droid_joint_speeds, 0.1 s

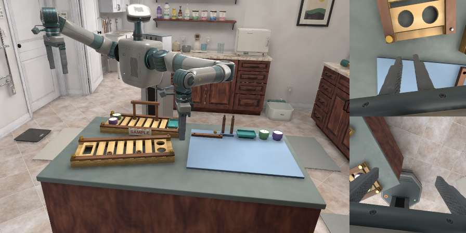R joints 119 12 -95 79 -62 96 -112, 602 1 318, 0 0 -100, 0 -100 0, 128. L joints 70 94 -65 97 92 -94 -39, 416 684 104, 1 0 -100, -67 -74 -1, 25. Torso joints 659. Base. Camera 1192 1304 636, -70 -59 -40, -66 75 2

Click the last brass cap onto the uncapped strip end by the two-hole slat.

[-0.01, 0.00, 0.00, -0.01, 0.00, 0.00, -0.01, 0.00, 0.06, 0.55, -0.26, 0.40, 0.14, 0.23, -0.13, 0.81, 0.002, 0.000, 0.000, 0.00]
